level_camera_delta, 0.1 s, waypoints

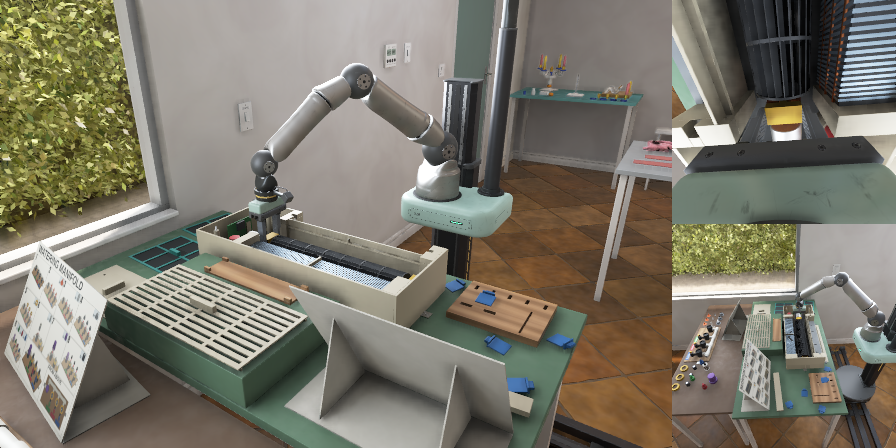R -211 606 1323, -1 100 1, -58 0 -82, 48. Base. Camera 688, -1 40 92, 100 2 0

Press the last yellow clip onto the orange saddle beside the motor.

R500514500499501499490 B500500500
